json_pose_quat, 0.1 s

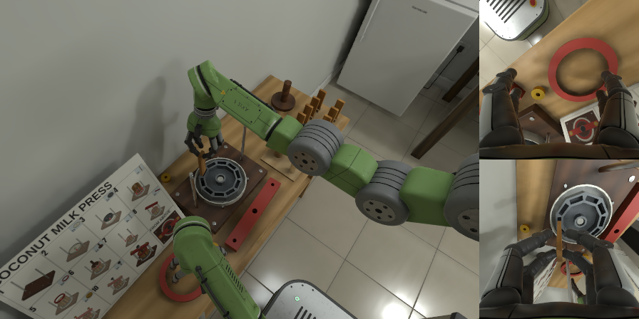R 664 -133 174, -5 16 -99, -95 -32 -1, 18, tips 19 -17 147, 18 17 147, -18 10 144, -18 -10 144. L 462 114 63, 0 0 -100, 58 81 0, 126, tips 18 74 147, 18 -74 146, -18 -74 147, -18 74 146. Base. Camera 293 222 928, 30 -45 -84, -78 -62 5
{"right": {"position": [0.664, -0.133, 0.174], "rotation": [0.053, -0.808, 0.583, 0.068], "gripper": 0.018, "thumb": [0.019, -0.017, 0.147], "index": [0.018, 0.017, 0.147], "middle": [-0.018, 0.010, 0.144], "ring": [-0.018, -0.010, 0.144]}, "left": {"position": [0.462, 0.114, 0.063], "rotation": [0.000, -0.307, -0.952, 0.001], "gripper": 0.126, "thumb": [0.018, 0.074, 0.147], "index": [0.018, -0.074, 0.146], "middle": [-0.018, -0.074, 0.147], "ring": [-0.018, 0.074, 0.146]}, "base": [0.000, 0.000, 0.000]}

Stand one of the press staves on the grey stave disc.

{"right": {"position": [0.663, -0.135, 0.173], "middle": [-0.018, -0.005, 0.136], "ring": [-0.018, 0.005, 0.137]}, "left": {"middle": [-0.018, -0.074, 0.146]}}
